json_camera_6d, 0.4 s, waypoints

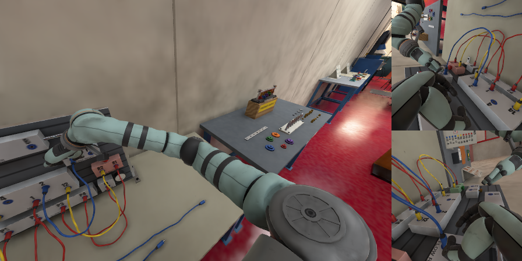R -415 100 427, -41 41 81, -79 28 -55, 11, tips 15 23 91, 14 56 92, 6 36 61. L -542 138 284, -50 44 75, -77 17 -61, 13, tips 14 -22 90, 14 -57 92, 5 -37 62. Base. Head -38 31. Camera 639, 5 -82 -57
{"right": {"position": [-0.415, 0.100, 0.427], "rotation": [0.457, 0.865, -0.209, -0.788, 0.285, -0.546], "gripper": 0.011, "thumb": [0.015, 0.023, 0.091], "index": [0.014, 0.056, 0.092], "middle": [0.006, 0.036, 0.061]}, "left": {"position": [-0.542, 0.138, 0.284], "rotation": [0.392, 0.884, -0.255, -0.772, 0.165, -0.614], "gripper": 0.013, "thumb": [0.014, -0.022, 0.090], "index": [0.014, -0.057, 0.092], "middle": [0.005, -0.037, 0.062]}, "base": [0.000, 0.000, 0.000], "head": [-0.656, 0.541]}

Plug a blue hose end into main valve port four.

{"right": {"position": [-0.414, 0.097, 0.423], "rotation": [0.458, 0.864, -0.209, -0.788, 0.286, -0.546], "gripper": 0.011, "thumb": [0.015, 0.023, 0.091], "index": [0.014, 0.056, 0.092], "middle": [0.005, 0.036, 0.062]}, "left": {"position": [-0.542, 0.138, 0.284], "rotation": [0.392, 0.884, -0.255, -0.772, 0.165, -0.614], "gripper": 0.013, "thumb": [0.014, -0.022, 0.090], "index": [0.015, -0.057, 0.091], "middle": [0.005, -0.037, 0.062]}, "base": [0.000, 0.000, 0.000], "head": [-0.656, 0.541]}
